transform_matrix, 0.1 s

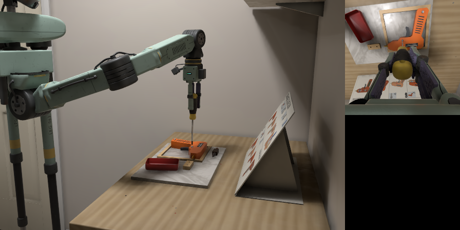R 613 432 216, 0 0 -100, -21 98 0, 30. Camera 1294 -687 449, -56 80 -21, 82 57 0
matrix: -0.978 -0.210 0.000 0.613 -0.210 0.978 0.000 0.432 0.000 0.000 -1.000 0.216; gripper: 0.030

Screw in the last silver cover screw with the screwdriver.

matrix: -0.759 -0.651 0.000 0.613 -0.651 0.759 0.000 0.433 0.000 0.000 -1.000 0.215; gripper: 0.000
